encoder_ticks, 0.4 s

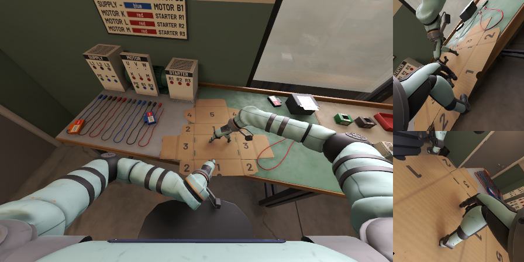R joints 54 47 -67 87 115 -59 -40, 454 -115 862, 1 0 -100, -2 100 0, 58, tips 14 -9 102, 13 87 104, 5 36 63. L joints 47 20 -85 124 35 -112 117, 286 -51 882, 13 -6 -99, -90 41 -14, 26, tips 13 -13 90, 13 -66 91, 5 -37 63. Torso joints 311. Base. Head 0 50. Camera 98 0 1432, 59 0 -80, 0 -100 0
2667,2584,1291,3034,3354,1372,1592,58,14,-9,102,13,87,104,5,36,63,2581,2279,1075,3455,2445,771,3379,26,13,-13,90,13,-66,91,5,-37,63,311,0,0,2048,2049,2618

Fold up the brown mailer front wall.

2662,2577,1288,3022,3349,1373,1587,43,14,-5,103,13,74,107,5,37,64,2578,2289,957,3390,2206,863,3447,26,13,-13,90,13,-66,91,5,-37,63,311,0,0,2048,2049,2618
